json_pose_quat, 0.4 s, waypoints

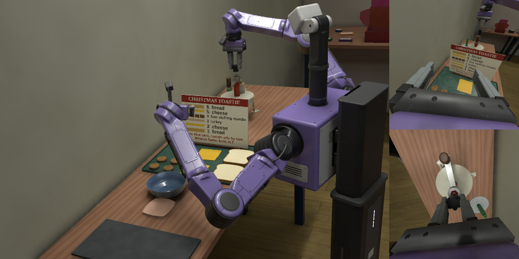R 576 -218 254, 0 0 -100, 97 26 0, 29. L 429 304 265, 60 -75 -27, -80 -59 -13, 94. Base. Camera -663 1327 844, 64 -65 -41, -73 -67 -9
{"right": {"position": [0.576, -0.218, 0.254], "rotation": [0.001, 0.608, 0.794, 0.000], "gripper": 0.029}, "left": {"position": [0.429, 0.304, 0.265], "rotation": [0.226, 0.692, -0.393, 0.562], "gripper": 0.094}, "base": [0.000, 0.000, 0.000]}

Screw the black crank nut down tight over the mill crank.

{"right": {"position": [0.576, -0.218, 0.236], "gripper": 0.019}}
